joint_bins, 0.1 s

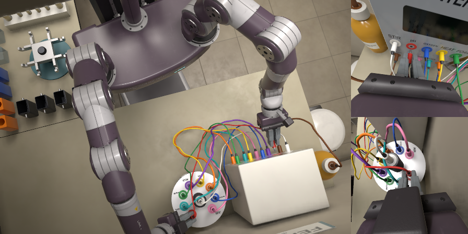R joints 6 59 13 47 -137 -70 69, 616 -103 259, 3 64 -77, 100 -6 -1, 12. L joints 24 22 51 97 -39 -43 -172, 510 283 197, 76 -13 -63, -17 -99 0, 12. Torso joints 797. Base. Camera 438 -78 1343, -13 6 -99, 41 91 0

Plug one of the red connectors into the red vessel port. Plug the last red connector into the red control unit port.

128 129 128 128 128 129 127 0 127 130 126 126 126 130 130 0 128 128 128 128
